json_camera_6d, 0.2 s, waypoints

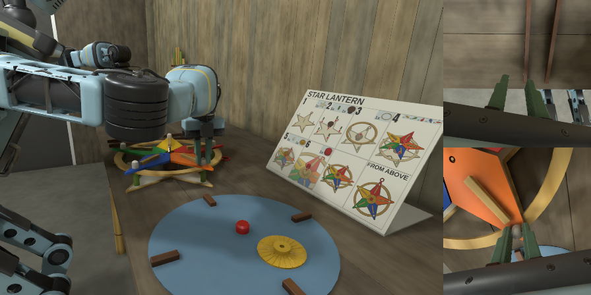R -53 34 768, -2 95 30, 93 -9 35, 18. L -428 -190 1165, -3 95 30, 25 30 -92, 28. Base. Camera 338, 3 -95 -30
{"right": {"position": [-0.053, 0.034, 0.768], "rotation": [-0.356, -0.284, 0.890, 0.934, -0.089, 0.345], "gripper": 0.018}, "left": {"position": [-0.428, -0.190, 1.165], "rotation": [0.968, -0.044, 0.245, 0.247, 0.299, -0.922], "gripper": 0.028}, "base": [0.000, 0.000, 0.000]}

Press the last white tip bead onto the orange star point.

{"right": {"position": [-0.053, 0.035, 0.769], "rotation": [-0.356, -0.284, 0.890, 0.934, -0.089, 0.346], "gripper": 0.029}, "left": {"position": [-0.429, -0.189, 1.166], "rotation": [0.968, -0.044, 0.246, 0.247, 0.299, -0.922], "gripper": 0.028}, "base": [0.000, 0.000, 0.000]}
